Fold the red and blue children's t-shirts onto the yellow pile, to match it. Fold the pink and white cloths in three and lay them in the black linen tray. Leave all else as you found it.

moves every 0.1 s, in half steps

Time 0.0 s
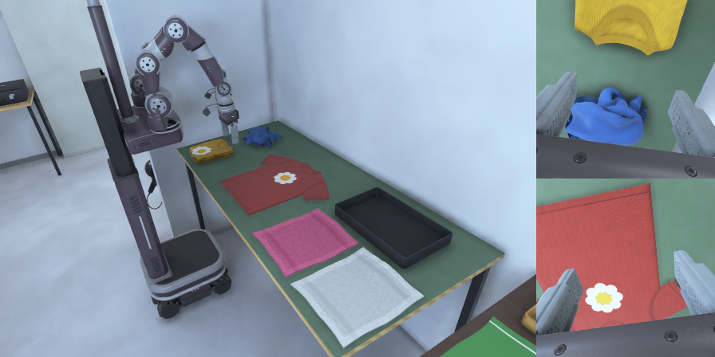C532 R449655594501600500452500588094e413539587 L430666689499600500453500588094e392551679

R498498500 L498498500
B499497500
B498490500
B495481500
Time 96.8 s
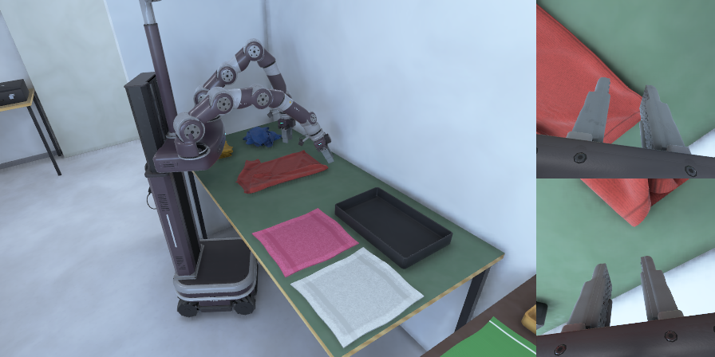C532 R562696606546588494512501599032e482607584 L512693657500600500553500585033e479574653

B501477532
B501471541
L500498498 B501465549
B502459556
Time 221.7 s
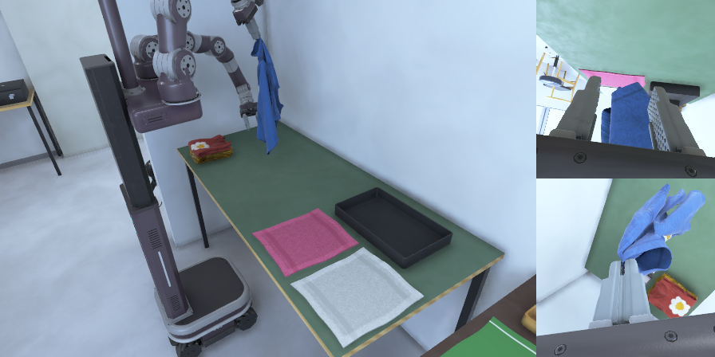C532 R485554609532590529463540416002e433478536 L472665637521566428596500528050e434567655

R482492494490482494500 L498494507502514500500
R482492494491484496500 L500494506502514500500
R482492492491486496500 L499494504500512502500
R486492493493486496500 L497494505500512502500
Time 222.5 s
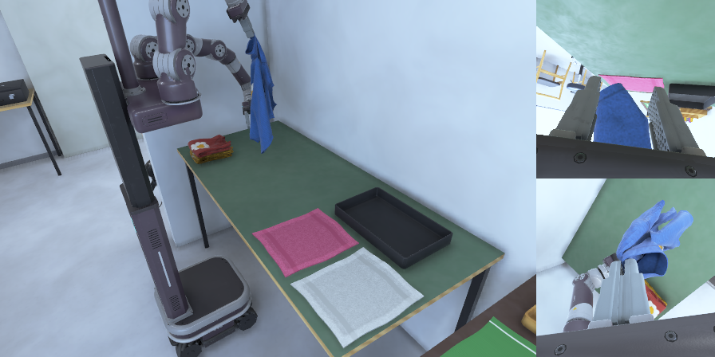C532 R480552608531592525481532407002e432478535 L472663640509567426599501513050e434571654

hold
hold
hold
hold
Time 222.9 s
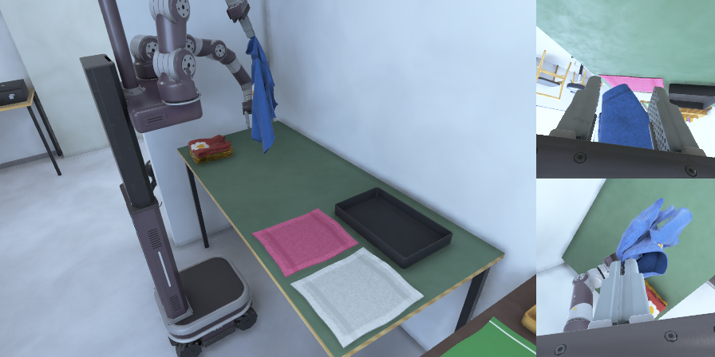C532 R480552608531592525480532407002e432478535 L472663640510567426599501513050e434571654

hold
hold
hold
hold
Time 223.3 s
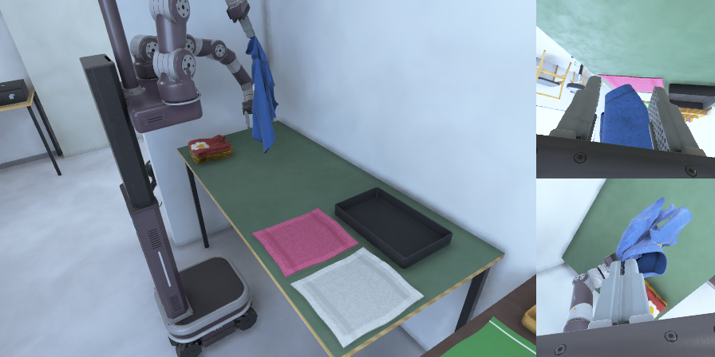C532 R480552608531592525480532407002e432478535 L472663640510567426599501513050e434571654

hold
hold
hold
hold
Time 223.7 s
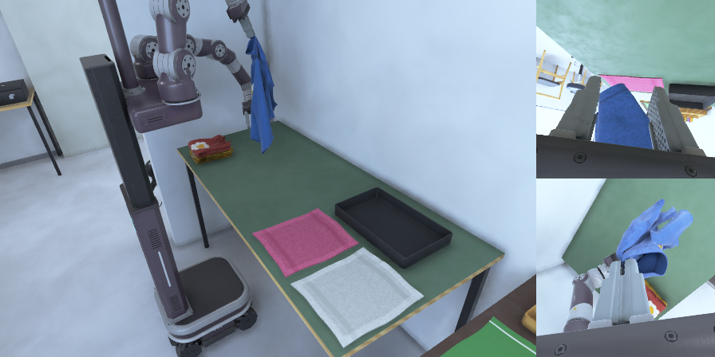C532 R480552608531592525480532407002e432478535 L472663640510567426599501513050e434571654

hold
L499500494500500500528
L500502492500502500500
L500506485
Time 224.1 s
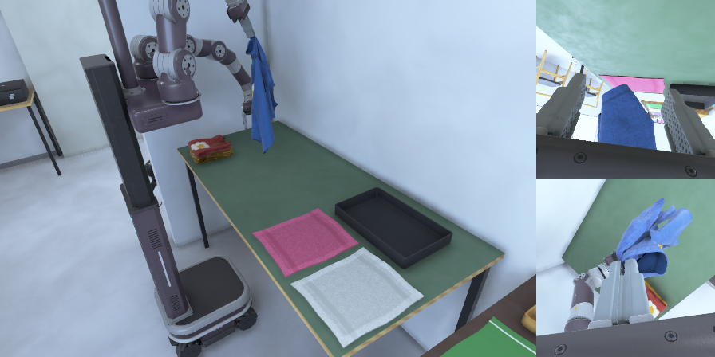C532 R480552608531592525480532407002e432478535 L473664639509567426599501512078e435571654

L501510481498502499500
L502512475498504499500
L503512472498506499500
L503512472498504499500
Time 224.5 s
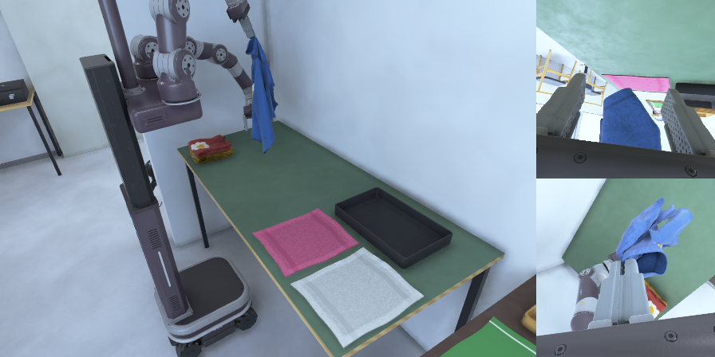C532 R480552608531592525480532407002e432478535 L473667634507565424600500509078e436575651

L503512472496504499500
L503510470496504499500
L503508470498504499500
L501508471498504499500
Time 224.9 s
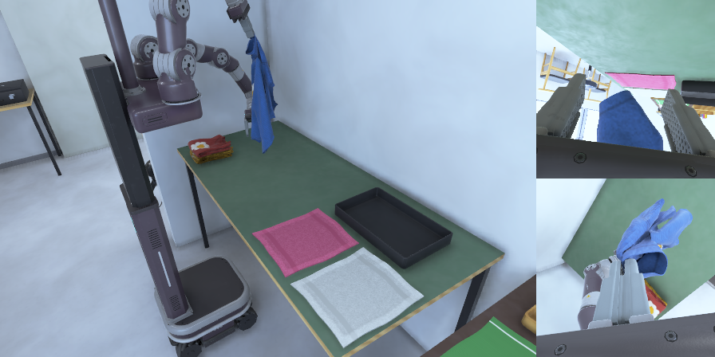C532 R480552608531592525480532407002e432478535 L474670628505563423600500506078e437578648

L501506471496504499500
L503504470
L503504470
L501504471
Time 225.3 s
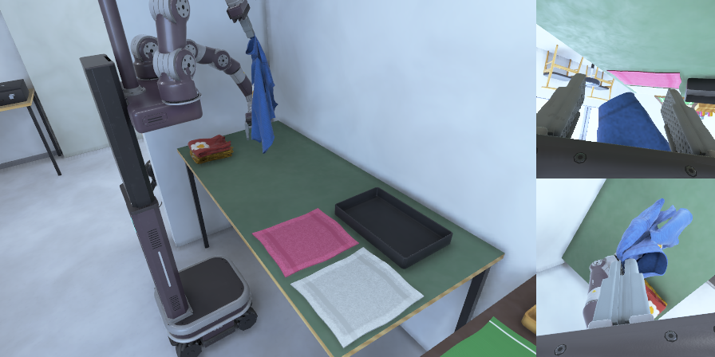C532 R480552608531592525480532407002e432478535 L475671622504562421600500505078e439580645

L501502471
L500502469
L500502469
L499500473
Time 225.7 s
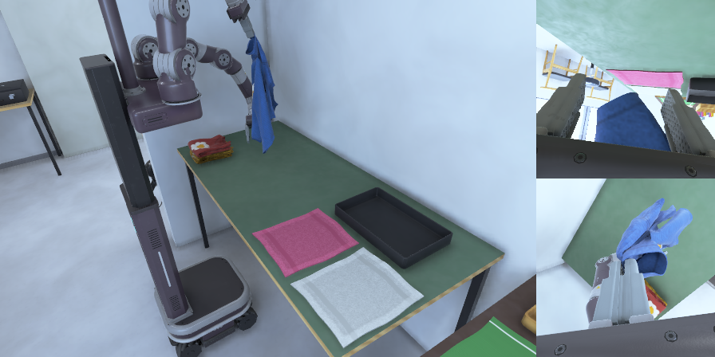C532 R480552608531592525480532407002e432478535 L475672616504562422600499505078e441578642

L498500476
L499500482
L500498490
L499496494
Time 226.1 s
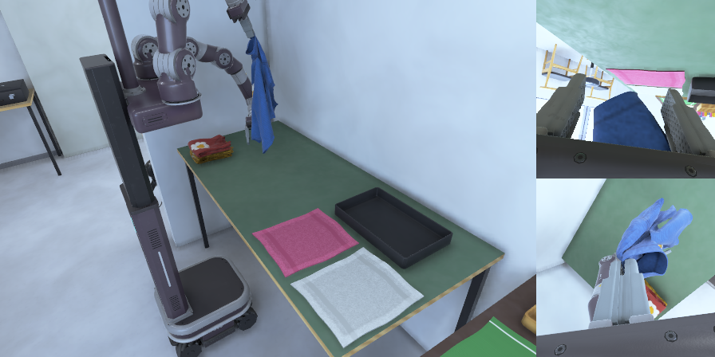C532 R480552608531592525480532407002e432478535 L475672613504562422600500505078e442577640

hold
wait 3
L499500496
L499500494
L498498490
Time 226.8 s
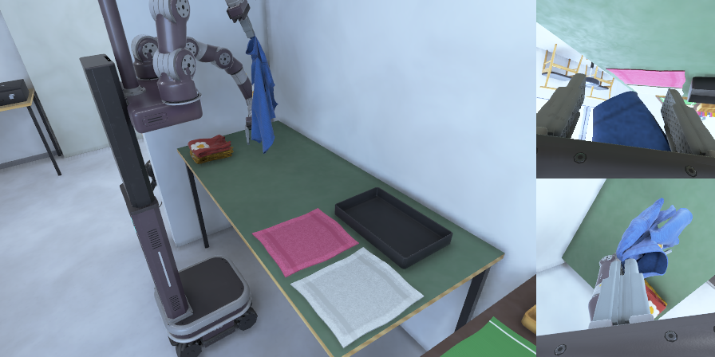C532 R480552608531592525480532407002e432478535 L476672612504562421600500505078e442577640

L499498488
L500500485
L500500484
L498500484
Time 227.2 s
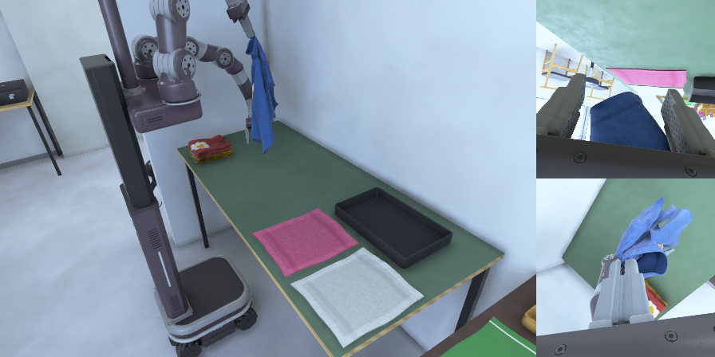C532 R480552608531592525480532407002e432478535 L476672609504562422600500505078e443577639

L499500486500502500500
L500498490
L498498492
hold
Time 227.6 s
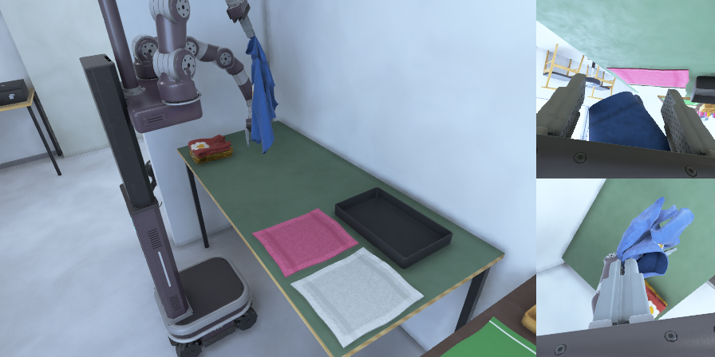C532 R480552608531592525480532407002e432478535 L476673607503562421600500504078e444576637

hold
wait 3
L500498498500500500460
L500498498500500500460
L498498499500500500460
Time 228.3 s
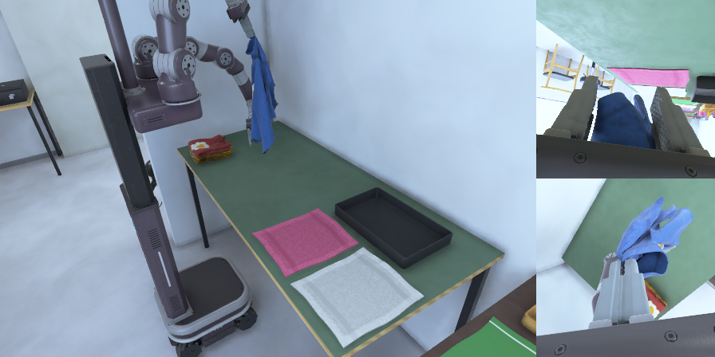C532 R480552608531592525480532407002e432478535 L476673607503562421600500504040e444576637

L498498499500500500490
L498498499500500500490
L500498498500500500490
L500498498500500500490
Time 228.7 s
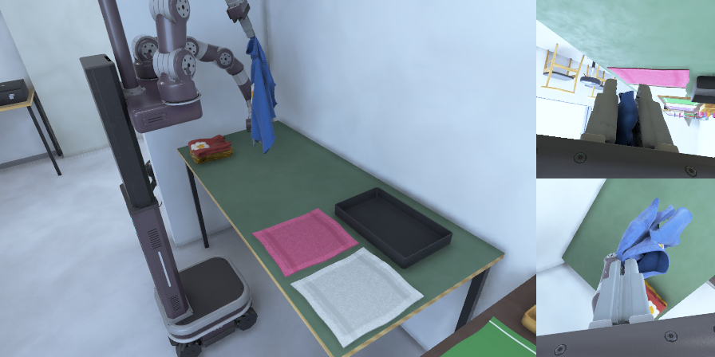C532 R480552608531592525480532407002e432478535 L476673607503562421600500504020e444576637

L498498499500500500490
L498498499500500500493
L498498499500500500495
hold
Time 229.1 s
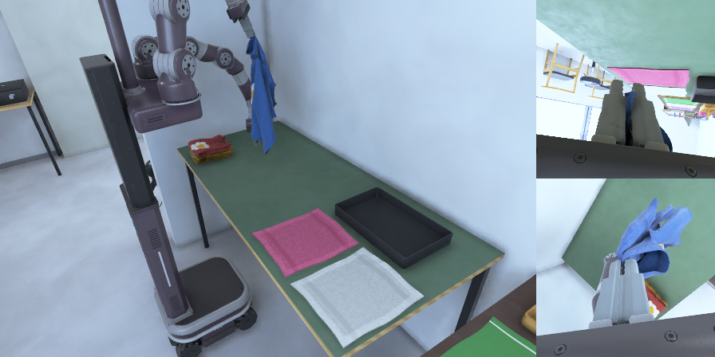C532 R480552608531592525480532407002e432478535 L476673607503562421600500504009e444577637

hold
hold
hold
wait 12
R500500494 L499498502502498500500
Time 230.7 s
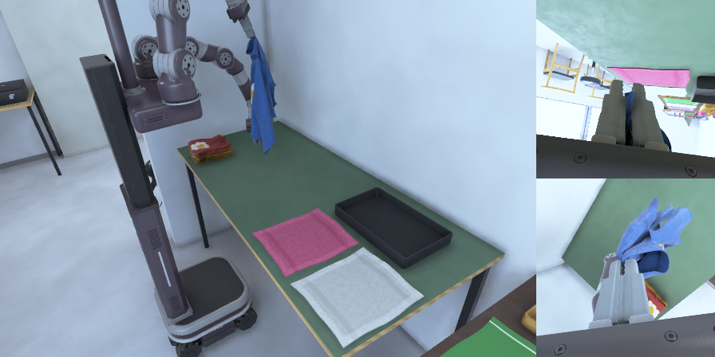C532 R481552608531592525480532407002e432478535 L476673607503562421600500504009e444577637

R503500487502502500500 L496496509
R509502477502506501500 L494492518505496497500
R515504471501508504500 L492488527507494494500
R520508464501508506500 L490484533509492494500
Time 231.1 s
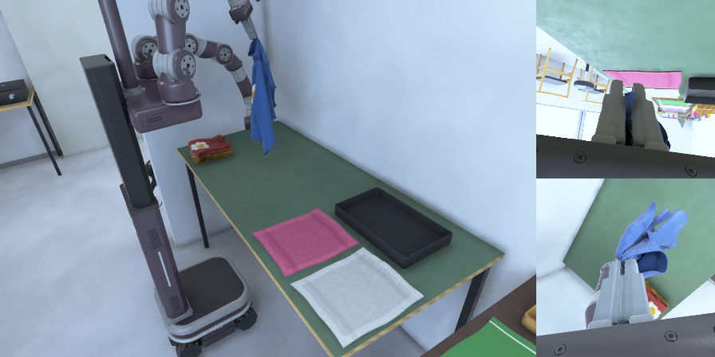C532 R484553603530592525476532409002e432478533 L474671612508565424600497508009e443573640

R525510459501510506500 L489482538511492493500
R525510459501512506500 L489480538511492493500
R525512459501510506500 L490480535511490493500
R525512461501510504500 L488480536511490493500
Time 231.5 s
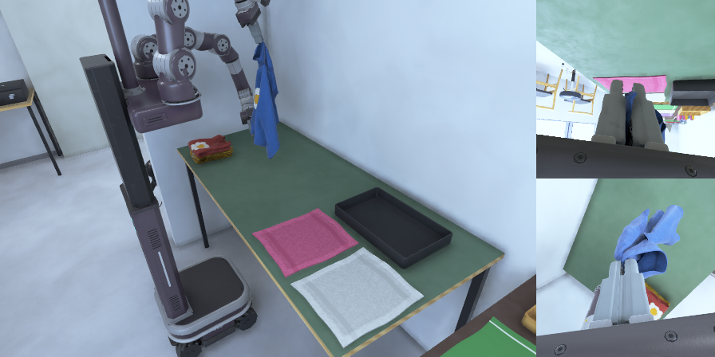C532 R490556594527593524467532411002e432477531 L473667621518570431598490515009e441564646

R523512461501512504500 L491478537510492491500
R523514461501512506500 L490476535511492493500
R524516463501510506500 L490474535511490493500
R526516463500510506500 L488474534510490491500
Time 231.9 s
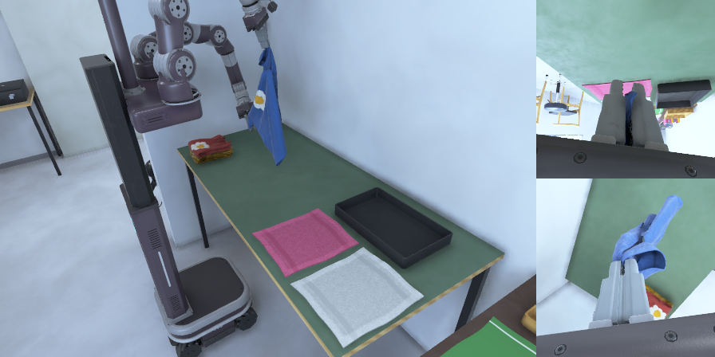C532 R495560587525594523459532415002e434478530 L471662629526574438596483521009e437555650

R526518463500512506500 L488472534510490491500
R524520463501512506500 L490472533513490493500
R524520463501512506500 L490470533513492493500
R524522465501512506500 L491468531511492493500
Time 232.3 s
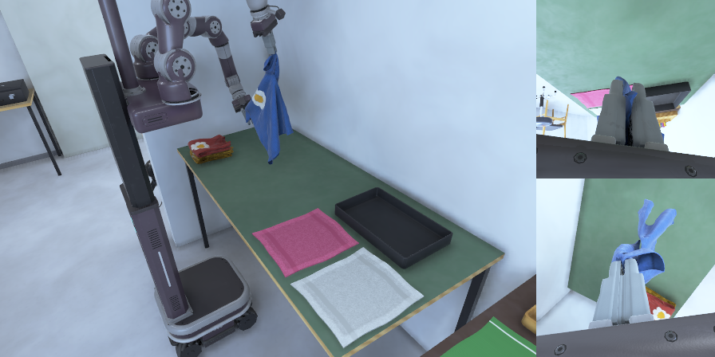C532 R501565579522595522450530419002e438478530 L468656637535577447593475526009e433546653

R525524467501512506500 L491466531510490491500
R523526469501512506500 L493464529510490491500
R523526469501512506500 L493464529511490493500
R521526470503512505500 L492462527510490491500
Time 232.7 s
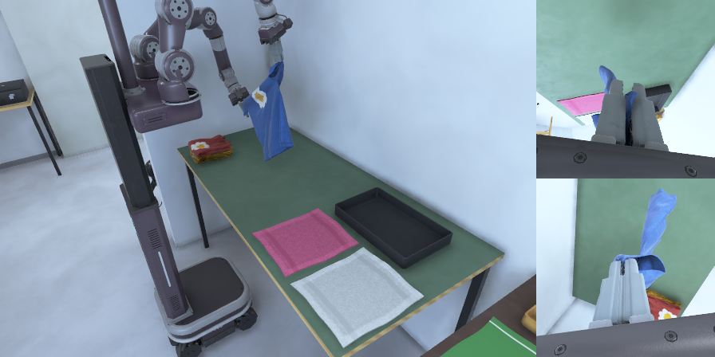C532 R507571573519596522441529424002e444480531 L467648644544579456589468531009e428538655

R521530470503512505500 L492460527512490491500
R519534470501512506500 L494456526512490491500
R520534472501512506500 L496454526510490491500
R520536474501512506500 L498454523510490491500
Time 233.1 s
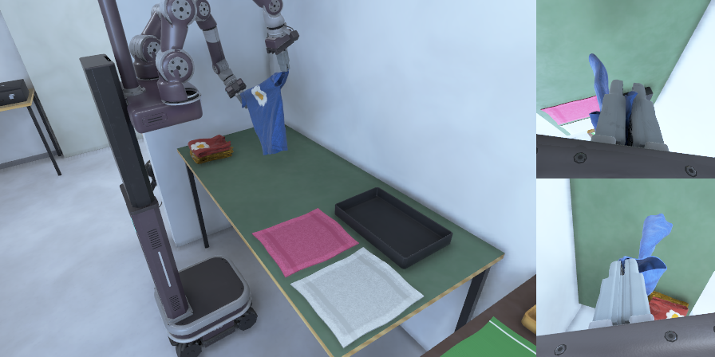C532 R512579567516596522433527431002e451482531 L466639650552579467584459534009e423528654

R519538477501512506500 L497454521511490493500
R517536479501512506500 L499452519513490493500
R514536482501512506500 L501452514512490491500
R513538484501512506500 L502452510510490491500
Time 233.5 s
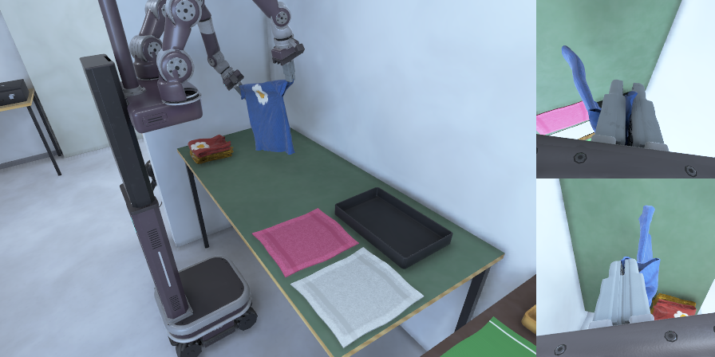C532 R516588563512597522426524437002e459486532 L467629654559578479579451537009e418519651

R513538486501512504500 L502450510510490491500
R514538488501510504500 L502450510510490491500
R512538489501510506500 L504450509510492491500
R510540489501512506500 L504450507510492491500
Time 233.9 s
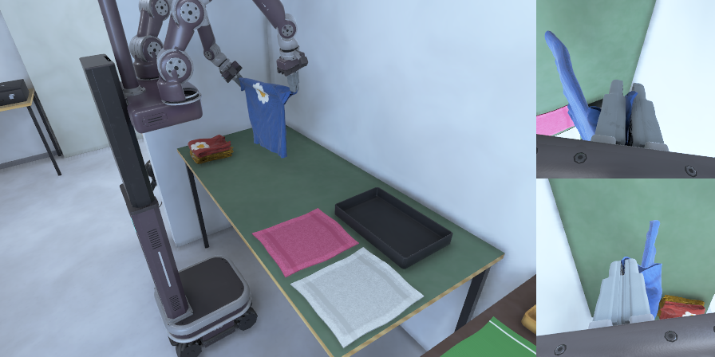C532 R519597561509597522420521444002e466491533 L468618656564576490573443538008e414510645

R510540491501512506500 L504450507510490491500e484464477
R509534494501510506500 L503454505510492491500e486468479
R505530495501510504500 L503460503508494492500e486474479
R503522495 L501470504505494495500e488482484
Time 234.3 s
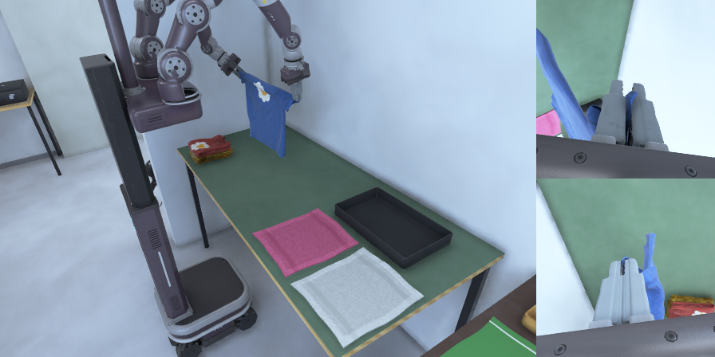C532 R521605560507597523415518450002e473496534 L469609658569572499567437538009e411503640

R501512496500504500500 L499480502503496497500e494488491
L498490500
hold
R498498500500500500500
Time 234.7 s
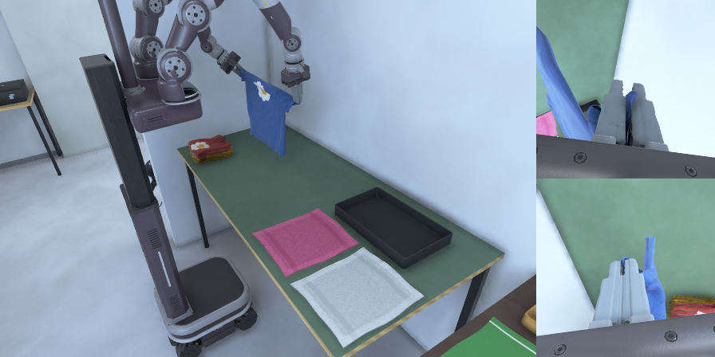C532 R522606560507597523415518451002e474497534 L469608658569572501566436538009e410502638

hold
hold
hold
hold
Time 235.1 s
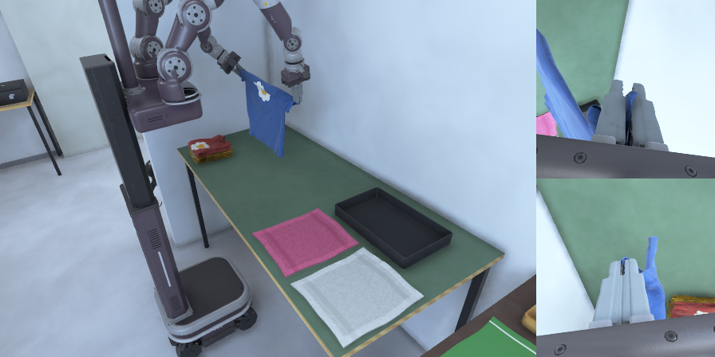C532 R522606560507597523415518451002e474497534 L469608658569572501566436538009e410502638

hold
hold
hold
hold
hold
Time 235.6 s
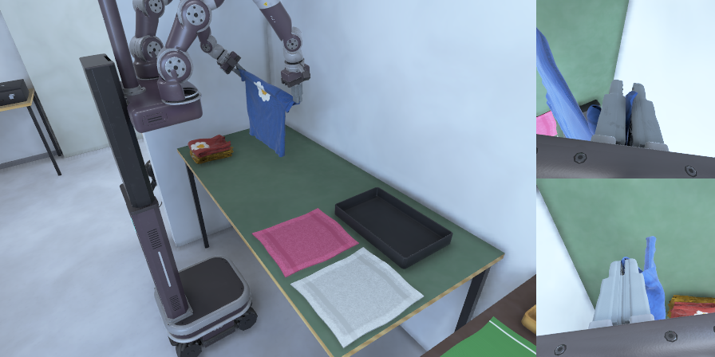C532 R522606560507597523415518451002e474497534 L469608658569572501566436538009e410502638

hold
hold
B501499500
B509496500
B523491500
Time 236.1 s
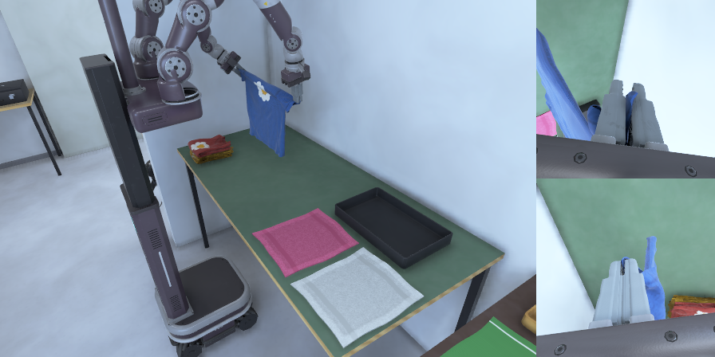C532 R522605560507597523415518451002e476497534 L469607658570572501566435538009e412502638

B535486499
B542482499
B543482499
B537485499
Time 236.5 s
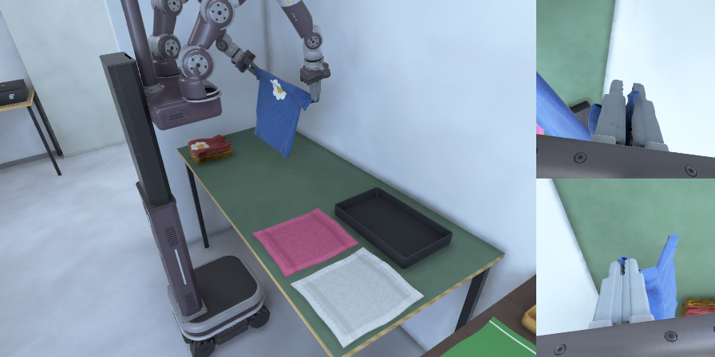C532 R542606562507597523415517451002e494497536 L490608660569572500567436538009e430502641

B524490499
hold
hold
hold
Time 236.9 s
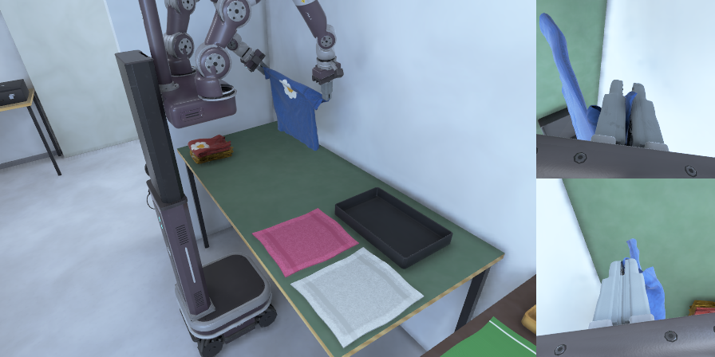C532 R548606563507597523414518451002e500496536 L496608661569572500567436538009e436501641

hold
hold
hold
hold
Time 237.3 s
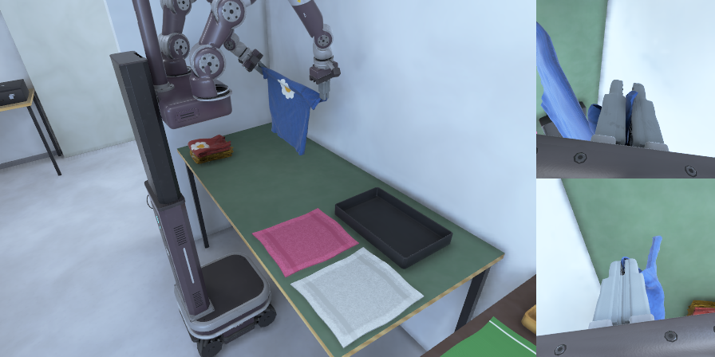C532 R548606563507597523414517451002e500497537 L496608661569572500567436538009e437502641

hold
hold
hold
hold
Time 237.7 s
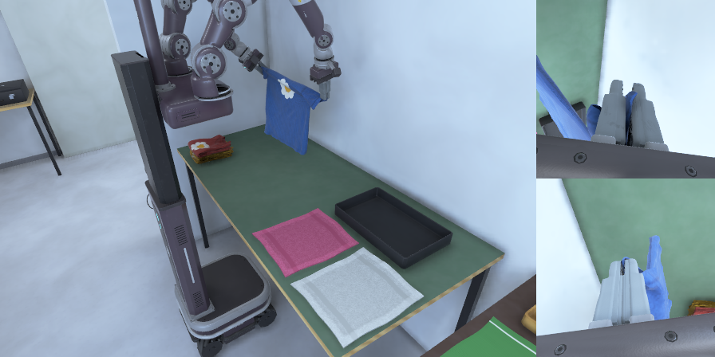C532 R547605563507597523414518451002e500497537 L495608661569572501567436538009e436502641

hold
hold
hold
R498500499 L498500499
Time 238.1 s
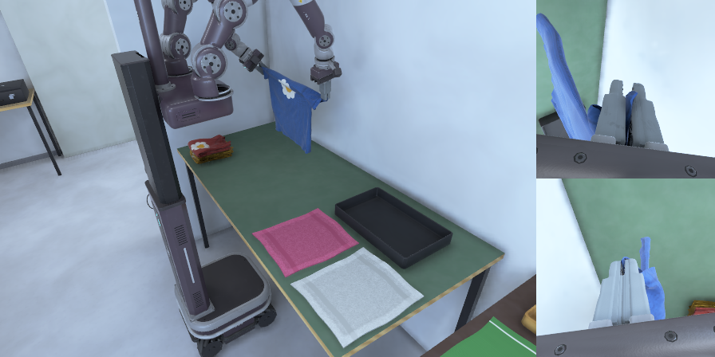C532 R548606563507597523414517451002e500497537 L496608661569572500567436538009e437502641

R495508497e500512500 L495508497e500512500
R495522497e500528500 L495522497e500526500
R498538499e502540500 L498538499e500540502
R500550500e507548502 L500550500e505550505
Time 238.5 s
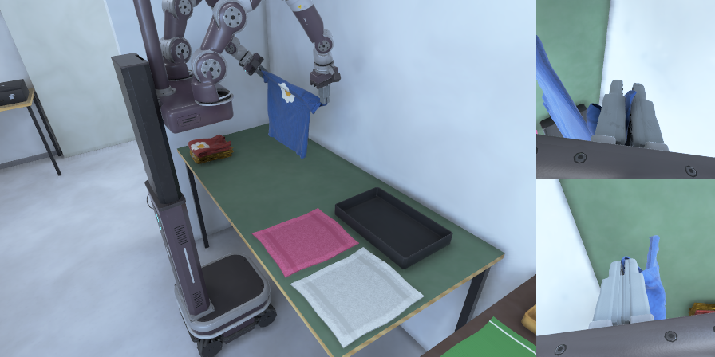C532 R547611563507597523414518451002e501502537 L495613661569572500567436538009e437507642

R500552500e507548502 L498550500e505550505
R500542498e502544500 L498542500e500542502
R497536497e500542498 L496536499e500540500
R497540497e502544500 L496538499e500542500
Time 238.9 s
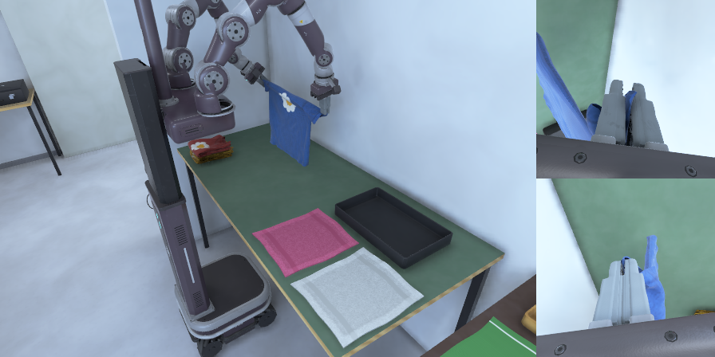C532 R548622563507597523414518451002e501512537 L496624661569572500567436538009e437517642

R497540497e502544500 L496538499e500542500
R500538498e500542500 L498538499e500542500
R500530498e496538499 L500530500e497534497
R498516499e496524499 L498516500e497522495
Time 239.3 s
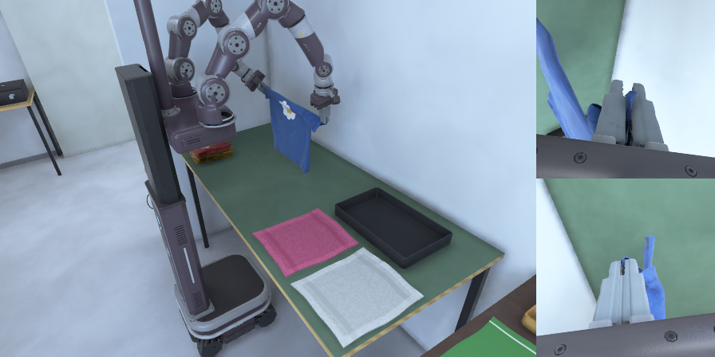C532 R548630563507597523414518451002e501521537 L496632661569572501567436538009e437526642

hold
hold
hold
hold
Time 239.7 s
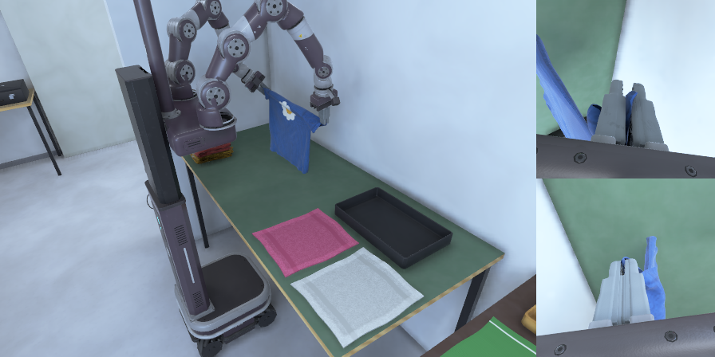C532 R547631563507597523414518451002e500522537 L495633661569572501567436538009e436527641

hold
hold
L498498499
hold
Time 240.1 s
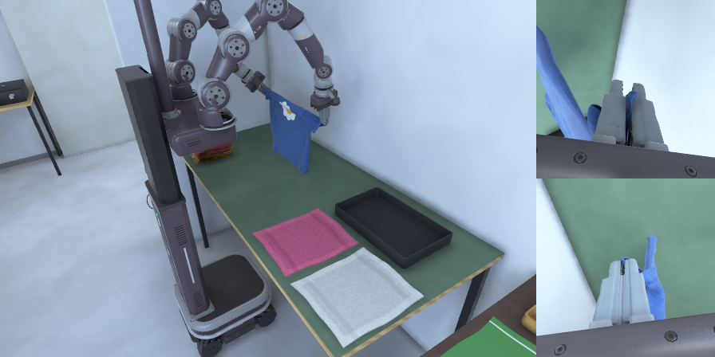C532 R548631563507597523414518451002e500522537 L496633661569572500567436538009e437527641

hold
hold
hold
hold
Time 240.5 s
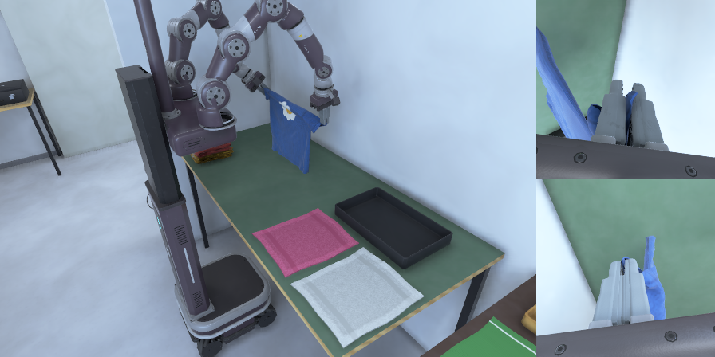C532 R548631563507597523414518451002e500522537 L496633661569572500567436538009e437527641

hold
hold
R500498498
R502500501 L500498502
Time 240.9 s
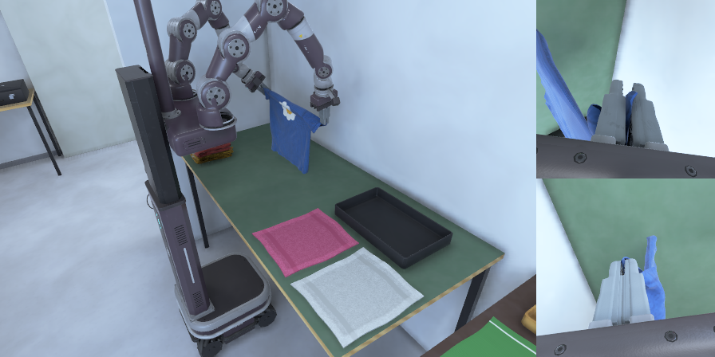C532 R548631563507597523414518451002e500522537 L496633661569572500567436538009e437527641

R507500504500500498500 L507498504
R517500508501500496500 L515500509501500498500
R523502511501500496500 L522502513
R529504515500502494500 L527502516503500495500
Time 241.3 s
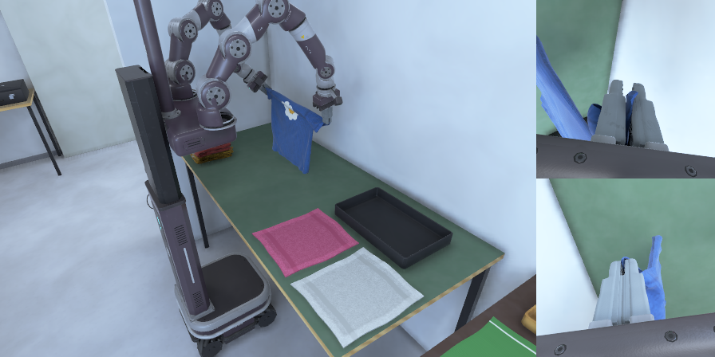C532 R551631565508597524415519451002e502524538 L499633663570572501566435537009e438528642

R532504519502502491500 L531500517503500495500
R533504518502500491500 L532500519503500495500
R533504518502500491500 L530502521501500496500
R533504518502502491500 L532502521501500496500
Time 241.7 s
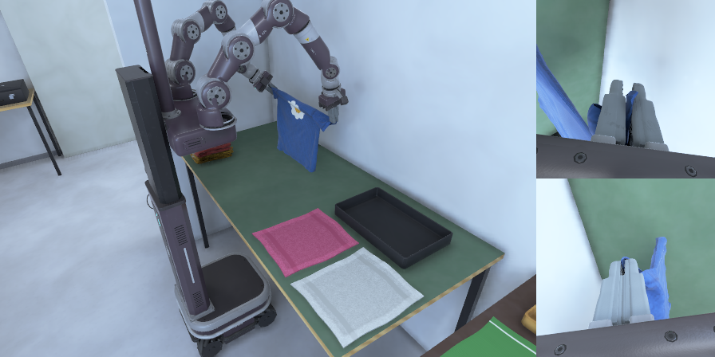C532 R559633569514596525416524452002e505527540 L506634667572569502564432536009e442532644

R534504520502502491500 L532500521503500495500
R534504520502500493500 L532500521503500495500
R533502518502500491500 L532500519502500493500
R533502518502502491500 L532500519502500493500
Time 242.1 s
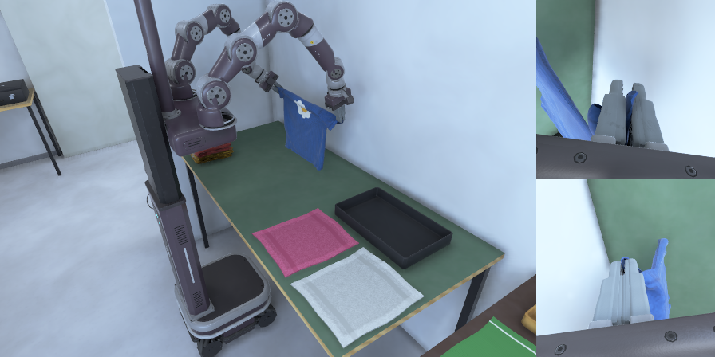C532 R567634574519595526417530453002e508531542 L514635672574567503562430535009e446536646

R534504520500502492500 L532500521503500495500
R536502520500500492500 L532500521503500495500
R533504518502500491500 L532500521503500495500
R533504518502502491500 L532500519503500495500
